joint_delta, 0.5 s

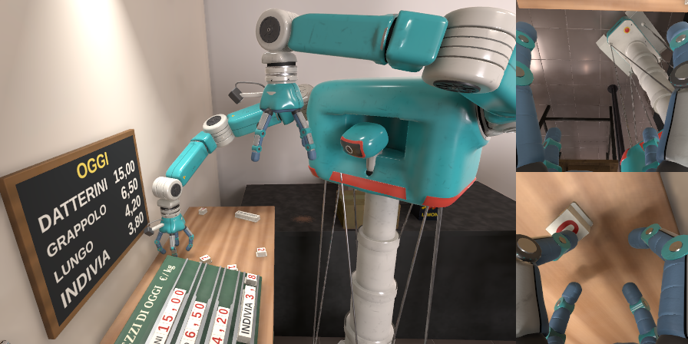R joints 49 61 -72 70 -97 62 -38, 478 -455 37, 0 0 -100, -54 -84 0, 61, tips 0 -36 123, 38 0 123, 0 38 123, -38 0 123. L joints 106 22 -67 78 -74 99 -11, 418 -26 431, 0 0 -100, 0 -100 0, 126, tips 0 73 123, 73 0 123, 0 -73 123, -73 0 123. Torso joints 574. Base. Camera 846 372 573, -64 -71 -31, -73 68 -4

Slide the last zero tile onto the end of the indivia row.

R530455498476491526586483t500506499i491500499m500492499r509500498 L501499500500500500501500
